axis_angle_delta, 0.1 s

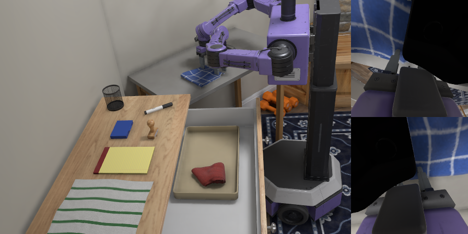R 519 -200 83, 3 5 -100, 58 81 6, 42. L 423 -132 84, 4 7 -100, -53 -84 -8, 50. Base. Camera 30 1670 1093, 30 -76 -57, -95 -27 -14

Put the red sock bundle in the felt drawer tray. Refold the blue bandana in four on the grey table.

right position: 0.2 0.4 -0.5; rotation: 0.03 -1.00 -0.02 0.5; gripper: 3.1
left position: 0.2 0.4 -0.6; gripper: 3.7
base: 0.0 0.0 0.0
